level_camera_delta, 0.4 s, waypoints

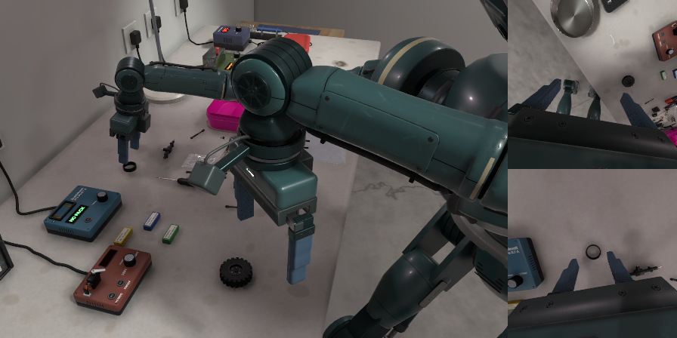R -305 630 954, -18 98 5, 22 -1 98, 53. L 16 396 409, 0 100 0, -48 0 88, 110. Camera 684, 0 58 81, 100 1 0

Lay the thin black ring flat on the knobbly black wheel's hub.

R497507500500502501500 L500500500
